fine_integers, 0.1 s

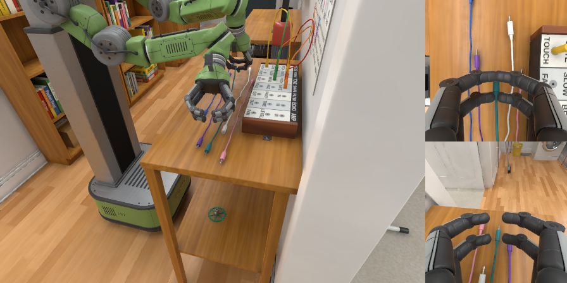R 519 -314 849, 12 -84 -53, -99 -14 0, 16, tips 19 -16 131, 18 16 131, -18 16 131, -18 -16 130. L 508 117 821, 0 34 -94, 100 1 0, 0, tips 19 4 131, 18 -5 131, -18 -9 131, -18 10 131. Base. Camera 687 -801 1183, -25 75 -61, 96 28 -4
51857,-31428,84870,17400,-15091,9573,1604,1852,-1607,13081,1842,1597,13058,-1842,1623,13052,-1842,-1557,13047,50840,11727,82148,-20255,-20406,-3599,0,1906,374,13081,1842,-534,13091,-1842,-853,13055,-1842,974,13079,0,0,0

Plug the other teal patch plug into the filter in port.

51812,-31570,83899,17004,-15404,9342,1573,1852,-1650,13119,1842,1546,13118,-1842,1673,13034,-1842,-1548,13054,50844,11723,82150,-20257,-20406,-3597,0,1873,-1518,11469,1842,2311,10583,-1842,1919,10805,-1842,-1829,10814,10,-8,-1
